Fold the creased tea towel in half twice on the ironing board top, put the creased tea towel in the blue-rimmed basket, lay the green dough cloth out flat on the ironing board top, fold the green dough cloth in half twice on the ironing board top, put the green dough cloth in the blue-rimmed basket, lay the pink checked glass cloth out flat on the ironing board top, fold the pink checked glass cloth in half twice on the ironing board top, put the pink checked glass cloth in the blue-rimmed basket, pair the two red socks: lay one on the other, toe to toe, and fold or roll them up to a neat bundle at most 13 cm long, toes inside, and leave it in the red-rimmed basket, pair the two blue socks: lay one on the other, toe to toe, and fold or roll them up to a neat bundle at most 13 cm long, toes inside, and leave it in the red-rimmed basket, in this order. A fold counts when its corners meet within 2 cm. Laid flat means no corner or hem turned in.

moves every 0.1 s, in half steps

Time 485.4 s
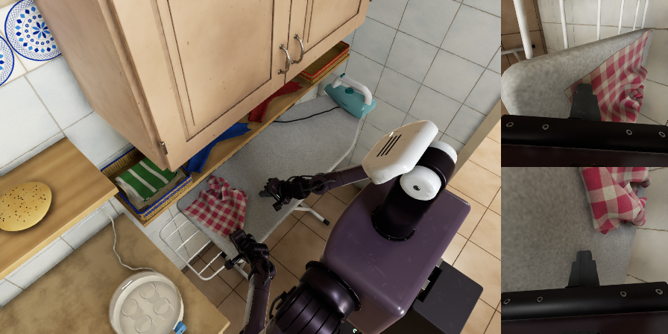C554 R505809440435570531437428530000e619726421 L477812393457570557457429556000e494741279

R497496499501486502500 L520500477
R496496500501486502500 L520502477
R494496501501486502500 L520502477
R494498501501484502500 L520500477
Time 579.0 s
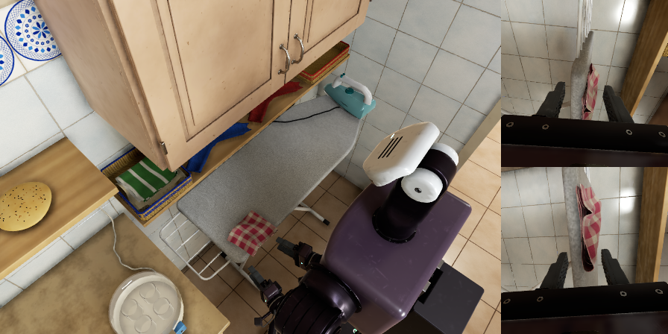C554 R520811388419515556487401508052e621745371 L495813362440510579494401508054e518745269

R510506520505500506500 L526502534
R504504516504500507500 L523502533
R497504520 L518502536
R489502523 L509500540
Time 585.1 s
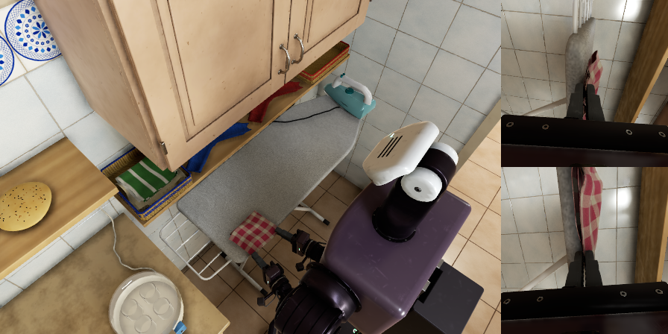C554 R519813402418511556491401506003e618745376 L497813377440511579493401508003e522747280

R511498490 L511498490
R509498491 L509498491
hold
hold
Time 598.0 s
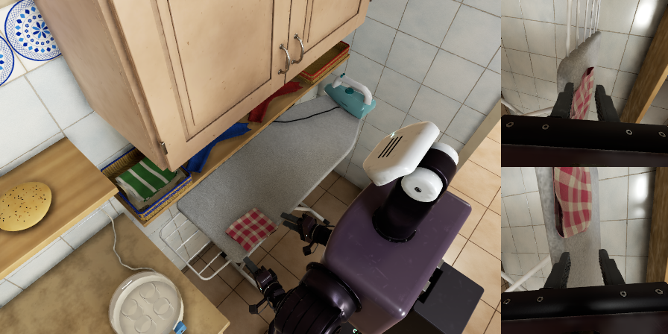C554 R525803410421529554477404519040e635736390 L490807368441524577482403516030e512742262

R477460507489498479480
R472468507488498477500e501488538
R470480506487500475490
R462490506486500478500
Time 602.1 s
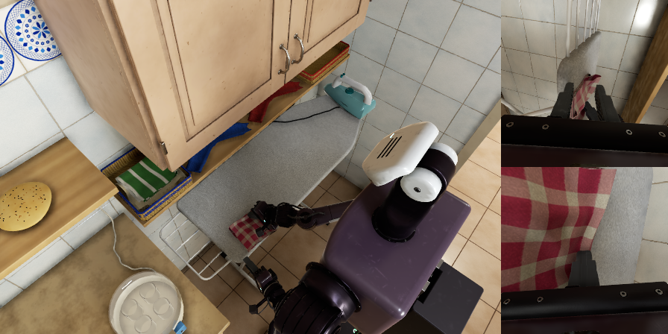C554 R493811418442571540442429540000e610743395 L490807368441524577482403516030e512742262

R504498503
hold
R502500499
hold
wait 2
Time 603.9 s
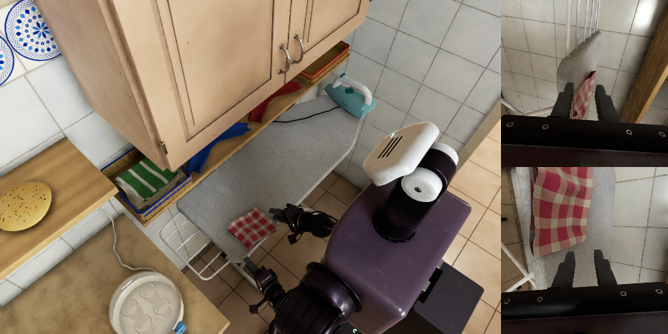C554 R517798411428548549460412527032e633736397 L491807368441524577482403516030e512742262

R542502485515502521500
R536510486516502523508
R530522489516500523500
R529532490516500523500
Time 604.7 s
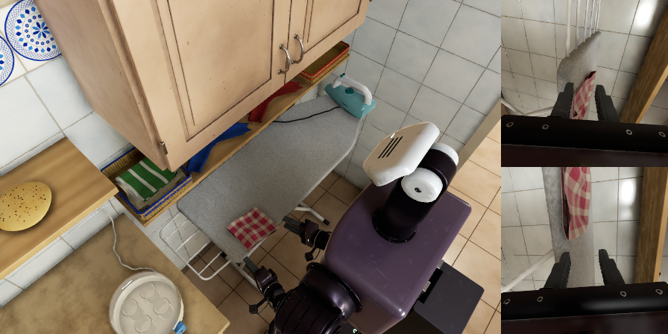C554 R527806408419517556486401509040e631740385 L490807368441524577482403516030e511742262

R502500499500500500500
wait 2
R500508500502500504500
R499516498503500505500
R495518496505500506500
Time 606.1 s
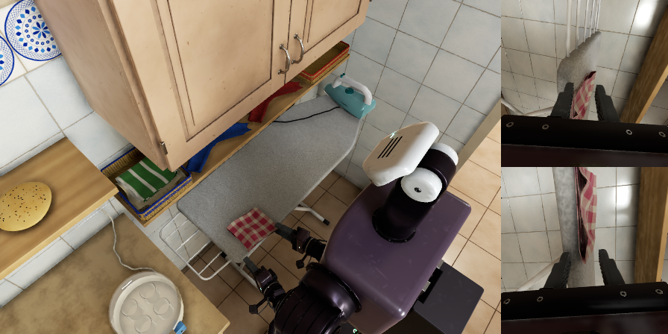C554 R519812404418511556491401506040e619745377 L490807368441524577482403516030e512742262

R496484497
R502488499
hold
hold
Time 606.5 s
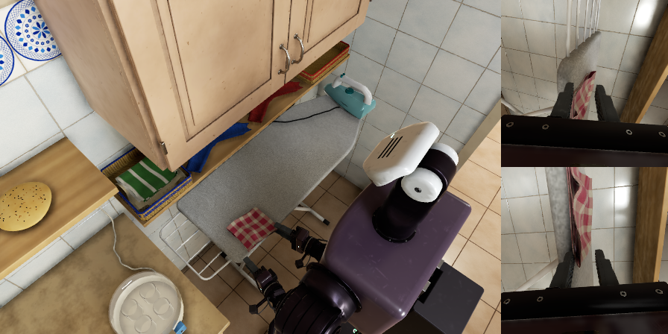C554 R518810404418511556491401506030e621745378 L491807368441524577482403516030e512742262

hold
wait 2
R502502499500500500490
R502506499500500500480
R502508499
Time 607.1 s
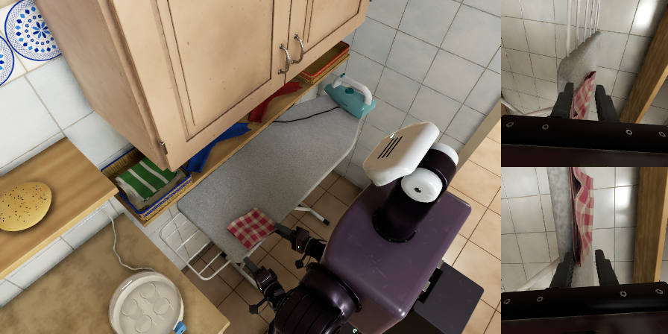C554 R518811404418511556491401506030e620745377 L491807368441524577482403516030e512742262

R502510499500500500470
R502510499
R502508499
R504506498
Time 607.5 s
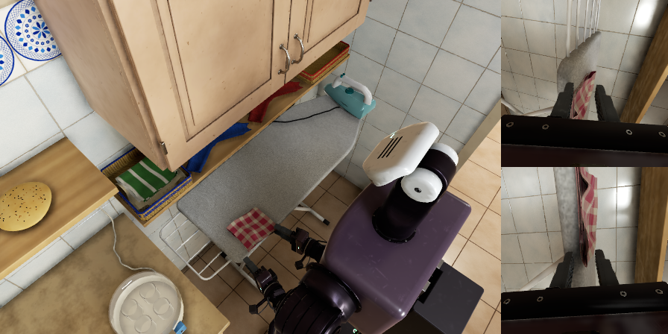C554 R518813403418511556491401506030e618745376 L490807368441524577482403516030e512742262

hold
hold
hold
hold
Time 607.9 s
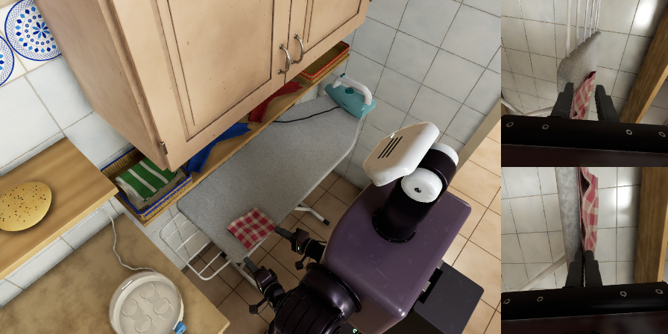C554 R519813403418511556491401506003e618746376 L490807368441524577482403516030e512742262

R506500499 L504502500501502502500
R512500501 L509506500502502504500
R516498501 L512506501503502505500
R519498502 L513508503502502508505
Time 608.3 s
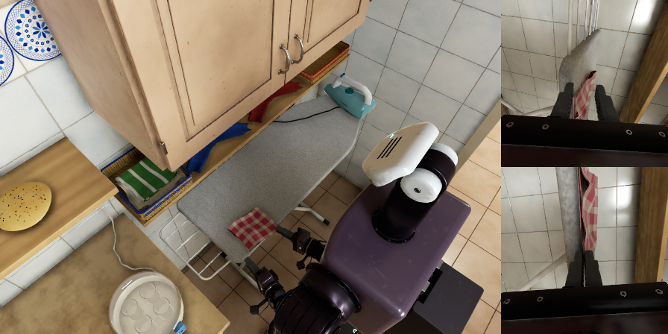C554 R520813404418511556491401506003e620745376 L492808368441522578484402515030e513743263

R519498502 L512510505502502508500
R519498502 L510508506503502505500
R518498500 L507508505503502505500
R518498500 L507508505503500505505
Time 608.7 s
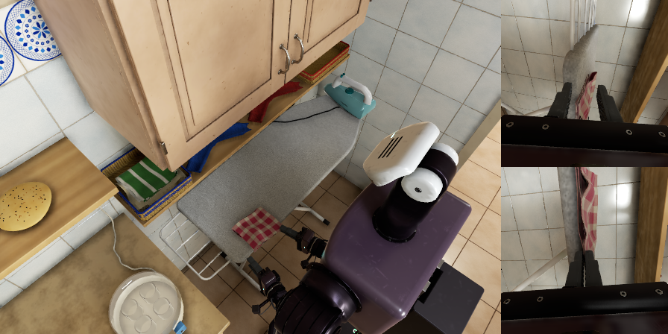C554 R524813404418511556491401506003e623744377 L494810370442517579490401514035e516744267

R516500501 L508508507505500504500
R516500501 L507508510504502503500
R518498500 L505508511504502503500
R516498501 L504508512504502503504
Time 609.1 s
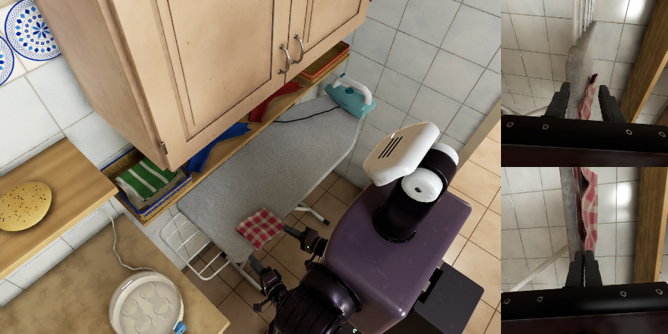C554 R528813404418511556491401506003e625743377 L495812372442513580492401511040e519746272

R513500500 L502508513504502503500
R511498499 L501506511504500503500
R506498499
hold
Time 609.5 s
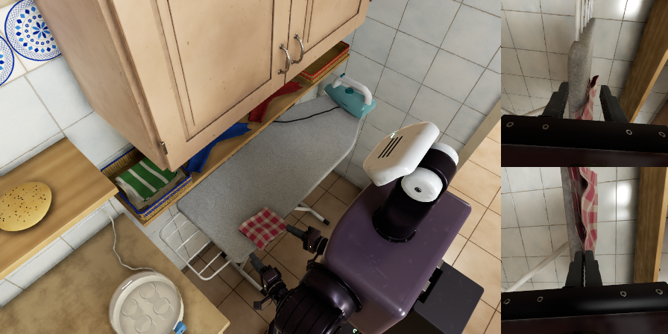C554 R530813405418511556491401506003e626743378 L495814375442510581494401509044e521747276

hold
hold
hold
hold
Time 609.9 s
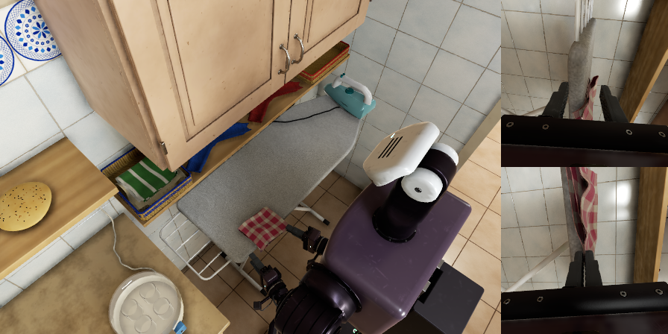C554 R530813405418511556491401506003e626743378 L495814374442511581494401509044e521747276

L503500505
L505502511
L508504516
L512504519500500500504
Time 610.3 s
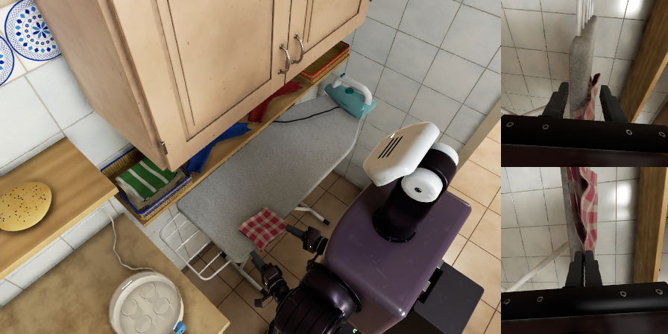C554 R530813405418511556491401506003e626743378 L496815377442511581494401509044e522747278

L514500520
L514500518
L514500520
L518498522
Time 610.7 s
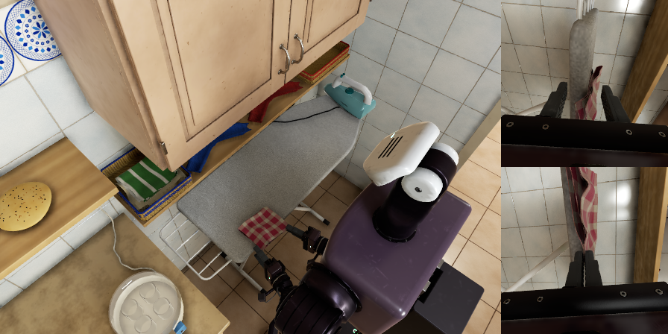C554 R530813405418511556491401506003e626743378 L499815382442510581494401509048e525748283

L519498520
L516498514500500500495
L511492508
L505486502500500500485e490498498
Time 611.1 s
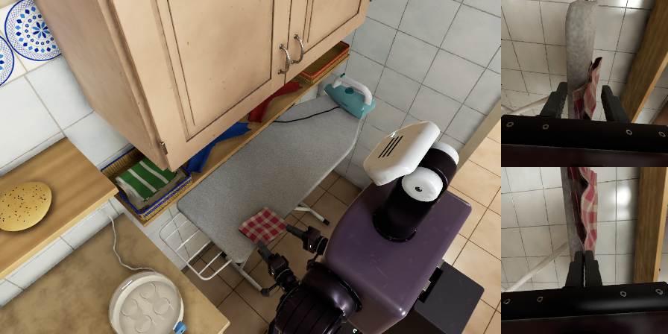C554 R530813405418511556491401506003e626743378 L502814385442511581494401509044e527748286

L506484495
L507482492502500499493
L506482490
L505484493
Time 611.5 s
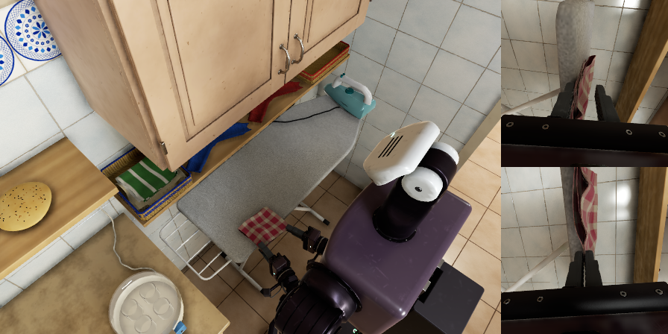C554 R530813405418511556491401506003e626743377 L504810384442511581493401508030e525747283

hold
hold
hold
L501502497500500500490
L501506497500500500480
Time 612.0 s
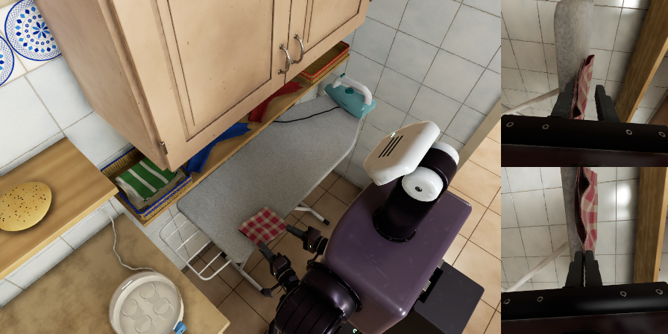C554 R530813405418511556491401506003e626743377 L504810384442511581493401508030e525747282

L503510496
L501510497501500502470
L501510497
L501508497500500500500
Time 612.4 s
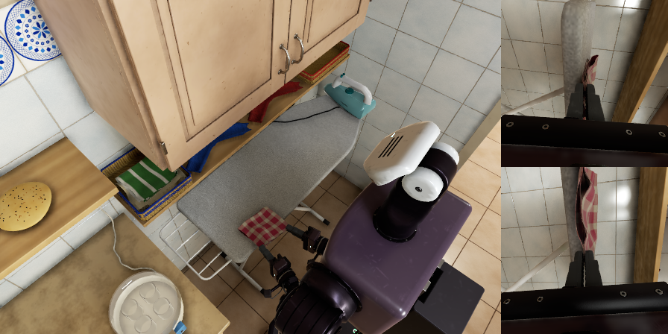C554 R530813405418511556491401506003e626743377 L504812384442510581494400508003e527748284

hold
L501502497
hold
hold
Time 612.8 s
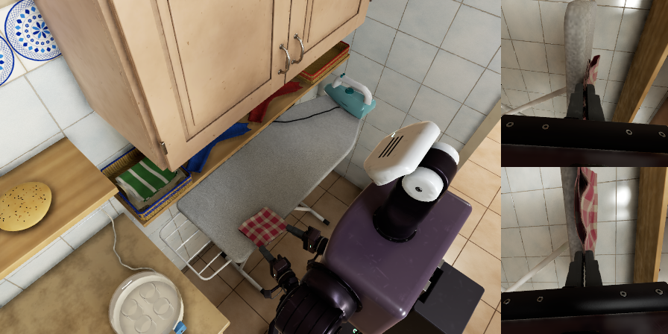C554 R530813405418511556491401506003e626743377 L504813384442510581494400508003e527747285

hold
R499494498501500502510
R499488498501500502519
R500486500
R500488500
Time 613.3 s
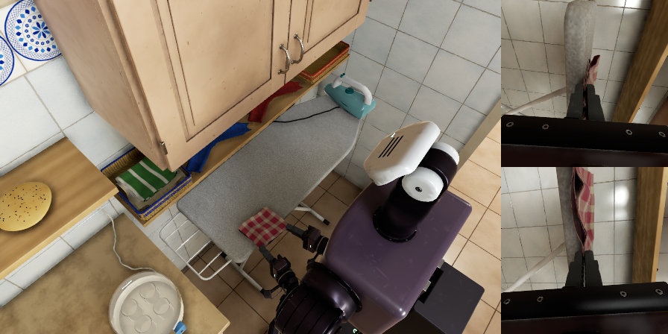C554 R530811405418510556492401506003e627742378 L504813384442510581494400508003e527748285

hold
R499496498500500500521
R496500502
R492502506
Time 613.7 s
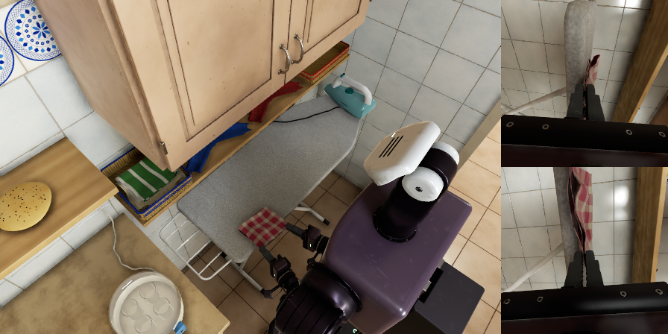C554 R529811405418511556491401506012e627742379 L504813384442510581494400508003e527748285

R488500508
R488498506
hold
hold
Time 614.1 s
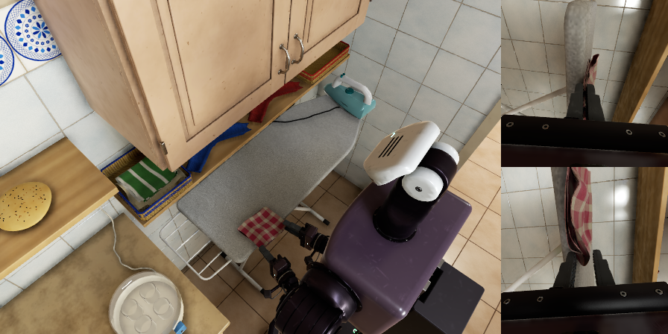C554 R527811407418510556491401506024e626743379 L504813384442510581494400508003e527748285

R499498498500500500496
hold
hold
R501498497
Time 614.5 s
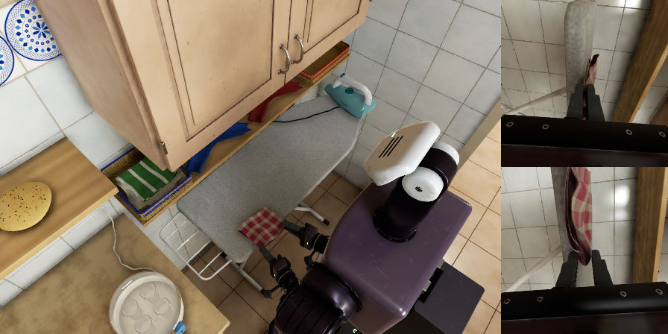C554 R527811407418511556491401506020e626743379 L504813384442510581494400508003e527748285

hold
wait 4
R503500496
R506500495
R508500494
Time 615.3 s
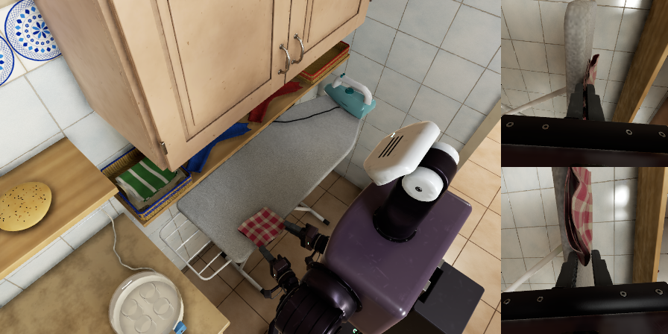C554 R528811407418511556491401506020e626742379 L504813384442510581494400508003e527748285

R506498495
R504498495
hold
hold
hold
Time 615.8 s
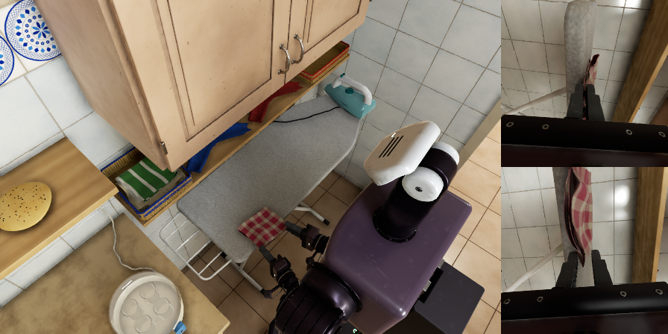C554 R528811406418511556491401506020e627742379 L504813384442510581494400508003e527748285

R501504497502500499490
R501508497500500500480
R500508500
R502510499
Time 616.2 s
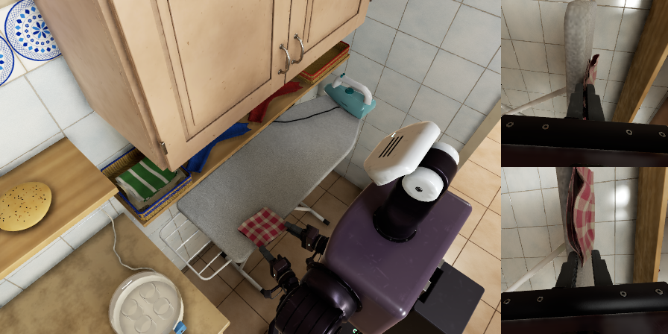C554 R528812406418511556491401506020e625743378 L504813384442510581494400508003e527748285

hold
hold
hold
hold
hold
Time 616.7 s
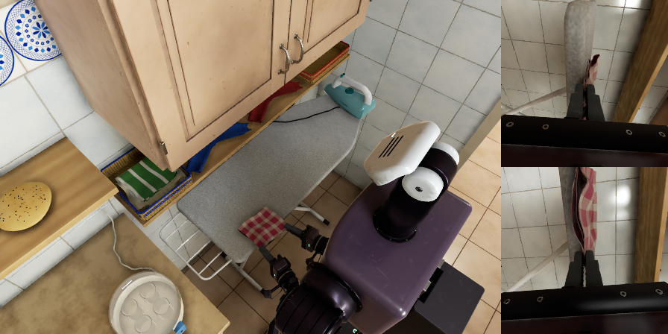C554 R528813406418511556491401506003e625743378 L504813384442510581494400508003e527748285

R495486503 L496486502499500498500
R488470508499500498500e515492529 L490472507498498496500
R482456514496500497500e521486541 L482456514498498496500
R475446517496500497500e524484542 L477444516500498496500
